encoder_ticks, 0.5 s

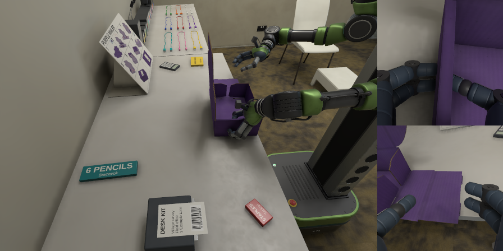R joints 39 -20 100 74 -90 12, 449 -262 85, 87 18 -45, 15 -98 -11, 65, tips 0 -42 141, 12 40 142, -12 40 142. L joints -3 -2 87 50 -60 58, 576 118 23, 61 -6 -79, -8 -100 2, 4, tips 0 11 128, 12 -10 130, -12 -10 130. Torso joints 748. Base. Camera 754 655 571, -4 -73 -68, -100 8 -3
2496,1820,3186,2887,1026,2189,65,0,-42,141,12,40,142,-12,40,142,2017,2030,3036,2621,1360,2707,4,0,11,128,12,-10,130,-12,-10,130,748,0,0,2048

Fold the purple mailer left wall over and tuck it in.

2610,1789,3102,2886,1051,2063,65,0,-41,141,12,40,141,-12,40,141,2028,2058,3002,2644,1311,2647,0,0,-4,117,12,3,123,-12,2,123,748,0,0,2048
